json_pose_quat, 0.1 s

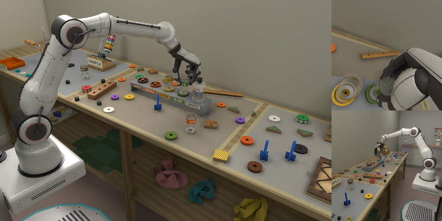R 779 -113 935, -2 0 -100, 94 -33 -2, 36, tips 21 35 176, 35 92 178, 8 93 176, -14 61 80, -31 59 72. Base. Camera -229 -932 1518, 63 59 -50, 69 -73 1
{"arm": {"position": [0.779, -0.113, 0.935], "rotation": [0.006, -0.816, -0.578, 0.006], "gripper": 0.036, "thumb": [0.021, 0.035, 0.176], "index": [0.035, 0.092, 0.178], "middle": [0.008, 0.093, 0.176], "ring": [-0.014, 0.061, 0.080], "little": [-0.031, 0.059, 0.072]}, "base": [0.000, 0.000, 0.000]}

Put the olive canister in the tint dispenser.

{"arm": {"position": [0.776, -0.110, 0.919], "rotation": [-0.007, -0.816, -0.578, 0.019], "gripper": 0.022, "thumb": [0.025, 0.071, 0.165], "index": [0.031, 0.073, 0.172], "middle": [0.008, 0.079, 0.172], "ring": [-0.015, 0.061, 0.080], "little": [-0.030, 0.059, 0.073]}}
